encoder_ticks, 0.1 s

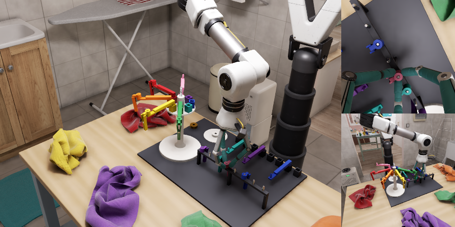R joints 87 10 -111 86 88 -69 141, 582 53 83, 0 0 -100, 43 -90 0, 12, tips 0 -12 199, 11 7 199, -11 7 199. Torso joints 488. Base. Camera 1308 514 803, -61 -58 -54, -69 72 0
3040,2167,786,3023,3054,1268,3649,12,0,-12,199,11,7,199,-11,7,199,488,0,0,2048

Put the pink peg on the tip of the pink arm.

3042,2167,787,3026,3055,1267,3651,0,0,-9,199,7,4,198,-7,4,198,488,0,0,2048
